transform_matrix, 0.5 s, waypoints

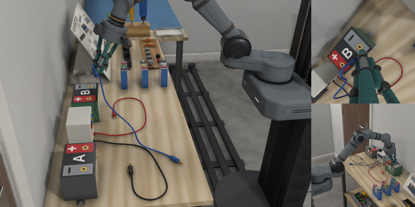R 737 -113 163, 41 7 -91, -6 -99 -10, 19. Base. Camera 666 1132 777, -11 -84 -53, -99 12 1
matrix: 0.912 -0.060 0.407 0.737 -0.094 -0.993 0.065 -0.113 0.400 -0.098 -0.911 0.163; gripper: 0.019
base: 0.000 0.000 0.000

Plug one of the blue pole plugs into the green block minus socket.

matrix: 0.830 -0.168 0.531 0.760 -0.294 -0.942 0.160 -0.109 0.474 -0.289 -0.832 0.152; gripper: 0.000
